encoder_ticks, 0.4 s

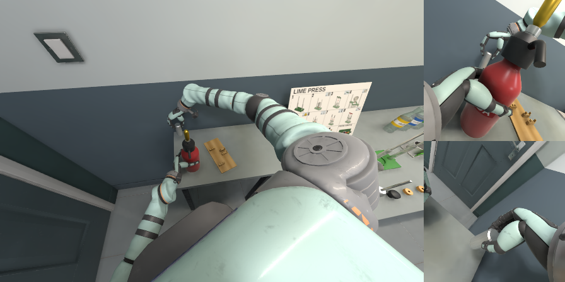R joints 55 45 -56 65 113 -61 -31, 568 -201 122, 0 0 -100, 45 89 0, 23, tips 13 17 104, 18 53 106, 3 52 106. L joints 13 -2 -45 79 -152 12 -128, 385 -178 95, -1 -96 -27, -100 2 -1, 73, tips 14 -2 106, 20 -88 102, 6 -87 106. Torso joints 327. Base. Head -36 52. Camera 76 -45 668, 46 -37 -81, -59 -81 3
2676,2558,1415,2785,3333,1355,1691,23,13,17,104,18,53,106,3,52,106,2200,2027,1535,2943,320,2179,587,73,14,-2,106,20,-88,102,6,-87,106,327,0,0,2048,1638,2635

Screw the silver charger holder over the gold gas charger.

2736,2697,1413,3010,3349,1303,1901,8,15,43,96,17,36,99,4,42,101,2205,2027,1533,2925,334,2170,582,57,15,-39,103,18,-69,105,4,-70,105,327,0,0,2048,1638,2635
